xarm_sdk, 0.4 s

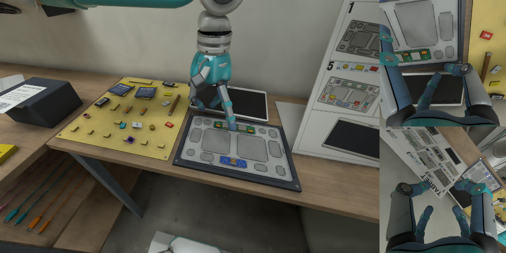R 442 -182 382, 10 -26 -96, 1 97 -26, 60, tips 0 -37 123, 36 0 123, 0 36 123, -36 0 123. L 441 39 43, 1 -1 -100, -62 78 -1, 13, tips 0 13 123, 96 0 108, 0 -13 123, -94 0 110. Base. Head 13 46. Camera 156 18 259, 68 16 -72, 22 -97 0
right.set_servo_cartesian([441.6, -181.6, 381.7, -165.1, 5.9, -179.3])
right.set_gripper_position(403)
right.move_thumb(0.0, -36.8, 123.0)
right.move_index(36.4, 0.0, 122.7)
right.move_middle(0.0, 36.4, 122.7)
right.move_ring(-36.4, 0.0, 122.7)
left.set_servo_cartesian([441.3, 39.4, 43.3, -179.4, -0.1, -141.5])
left.set_gripper_position(87)
left.move_thumb(0.0, 12.9, 122.9)
left.move_index(95.9, 0.0, 108.4)
left.move_middle(0.0, -13.3, 122.8)
left.move_ring(-94.3, 0.0, 110.3)
base.move(0.0, 0.0, 0.0)
head.move(13.0, 45.7)

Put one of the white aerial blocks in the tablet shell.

right.set_servo_cartesian([441.5, -181.6, 381.7, -165.1, 5.9, -179.3])
right.set_gripper_position(402)
right.move_thumb(0.0, -36.4, 122.6)
right.move_index(36.8, 0.0, 122.8)
right.move_middle(0.0, 36.8, 122.8)
right.move_ring(-36.8, 0.0, 122.8)
left.set_servo_cartesian([449.8, 71.4, 42.1, -179.8, -0.1, -158.8])
left.move_thumb(0.0, 13.0, 122.9)
left.move_index(95.8, 0.0, 108.7)
left.move_middle(0.0, -13.0, 122.9)
left.move_ring(-97.3, 0.0, 107.3)
head.move(12.8, 45.6)
